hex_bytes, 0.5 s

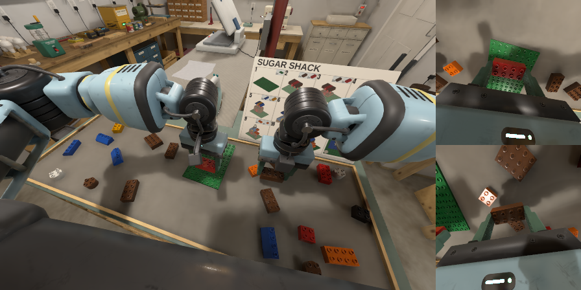R 157 368 216, 0 100 0, 97 0 -24, 63. L -34 367 250, 0 100 0, -94 0 34, 63. Base. Head 10 49. Camera 442, 0 75 66, 100 0 0

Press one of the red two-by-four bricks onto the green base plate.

8246EB8178077FF9458546D992883B7E4802854848800800800800800
